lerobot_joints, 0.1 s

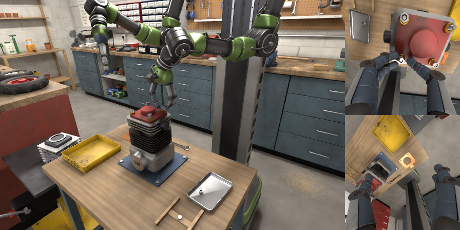R joints 23 15 107 41 -106 121, 535 -335 385, 0 0 -100, -59 -81 0, 126, tips 0 -75 146, 12 74 147, -12 74 147. L joints -28 11 89 31 -75 119, 509 -64 254, 10 2 -100, 7 -100 -1, 17, tips 0 17 145, 12 -17 146, -12 -16 146. Torso joints 829. Base. Camera 1027 395 549, -70 -56 -44, -61 79 -4
{"right_j1.pos": 22.5, "right_j2.pos": 15.1, "right_j3.pos": 107.2, "right_j4.pos": 40.5, "right_j5.pos": -106.2, "right_j6.pos": 120.9, "right_grip.pos": 100, "right_thumb_x.pos": 0.0, "right_thumb_y.pos": -74.9, "right_thumb_z.pos": 145.6, "right_index_x.pos": 11.5, "right_index_y.pos": 73.7, "right_index_z.pos": 146.7, "right_middle_x.pos": -11.5, "right_middle_y.pos": 73.7, "right_middle_z.pos": 146.7, "left_j1.pos": -28.5, "left_j2.pos": 11.5, "left_j3.pos": 89.3, "left_j4.pos": 31.0, "left_j5.pos": -75.4, "left_j6.pos": 119.0, "left_grip.pos": 13, "left_thumb_x.pos": 0.0, "left_thumb_y.pos": 17.3, "left_thumb_z.pos": 144.6, "left_index_x.pos": 11.5, "left_index_y.pos": -16.7, "left_index_z.pos": 146.1, "left_middle_x.pos": -11.5, "left_middle_y.pos": -16.0, "left_middle_z.pos": 146.1, "t1.pos": 829.1, "forward.pos": 0.0, "left.pos": 0.0, "turn_left.pos": 0.0}

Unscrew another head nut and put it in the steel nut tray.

{"right_j1.pos": 22.5, "right_j2.pos": 15.0, "right_j3.pos": 107.2, "right_j4.pos": 40.5, "right_j5.pos": -106.1, "right_j6.pos": 120.9, "right_grip.pos": 100, "right_thumb_x.pos": 0.0, "right_thumb_y.pos": -74.8, "right_thumb_z.pos": 145.6, "right_index_x.pos": 11.5, "right_index_y.pos": 73.6, "right_index_z.pos": 146.7, "right_middle_x.pos": -11.5, "right_middle_y.pos": 73.6, "right_middle_z.pos": 146.8, "left_j1.pos": -25.5, "left_j2.pos": 14.6, "left_j3.pos": 84.8, "left_j4.pos": 40.6, "left_j5.pos": -92.9, "left_j6.pos": 86.3, "left_grip.pos": 15, "left_thumb_x.pos": 0.0, "left_thumb_y.pos": 18.1, "left_thumb_z.pos": 145.6, "left_index_x.pos": 11.5, "left_index_y.pos": -17.7, "left_index_z.pos": 146.1, "left_middle_x.pos": -11.5, "left_middle_y.pos": -16.8, "left_middle_z.pos": 146.1, "t1.pos": 829.1, "forward.pos": -0.1, "left.pos": 0.0, "turn_left.pos": 0.0}
